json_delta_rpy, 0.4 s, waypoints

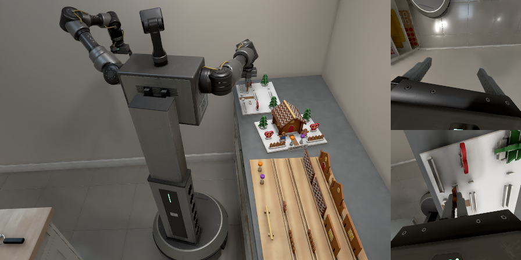R 670 -297 80, 0 0 -100, 30 -95 0, 7. L 440 456 333, 0 0 -100, 0 100 0, 110. Base. Camera -969 -519 1189, 69 27 -67, 28 -96 -10

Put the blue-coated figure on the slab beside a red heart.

{"right": {"position": {"x": 0.1, "y": 1.1, "z": -2.4}, "grip": 0.04}, "left": {"position": {"x": -0.3, "y": -0.5, "z": 0.3}}}
